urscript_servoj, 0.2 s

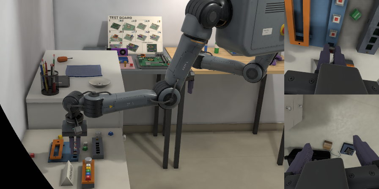R joints 13 -6 -27 83 1 -97 26, 463 -26 875, 0 0 -100, 0 -100 0, 94. L joints 5 14 73 76 -30 -92 -69, 215 687 845, 0 0 -100, -42 -91 0, 13. Torso joints 550. Base. Camera -1063 1198 1641, 78 -50 -37, -52 -85 4
servoj([0.2231, -0.1130, -0.4737, 1.4405, 0.0259, -1.6901, 0.4603]) # right
rq_move(0) # right
servoj([0.0913, 0.2522, 1.2779, 1.3329, -0.5213, -1.6005, -1.1996]) # left
rq_move(221) # left
set_torso([0.550])
set_base([0.000, 0.000, 0.0000])

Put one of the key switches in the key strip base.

servoj([0.2219, -0.1117, -0.4731, 1.4425, 0.0256, -1.6909, 0.4597]) # right
servoj([0.1024, 0.1433, 1.3220, 1.5100, -0.5555, -1.6929, -1.2051]) # left
rq_move(254) # left
set_base([0.000, 0.000, 0.0002])
